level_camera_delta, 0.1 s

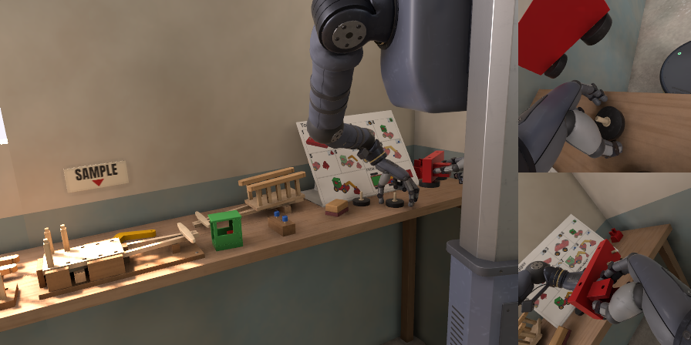R 488 300 1119, -79 26 55, 58 3 81, 24, tips 15 26 124, 24 65 125, 7 65 126, -10 43 56, -22 42 51. L 406 429 1247, 0 100 0, -90 0 43, 74, tips 15 -4 124, 23 -92 125, 7 -94 125, -10 -41 62, -22 -40 56. Base. Camera 443, -2 24 97, 100 7 0

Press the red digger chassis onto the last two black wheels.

R500499500500500500485t502536485i497482494m498484493r500500500l500500500 L500479500500499500496t500500500i500503500m500504500r500500502l500500501 B500500500
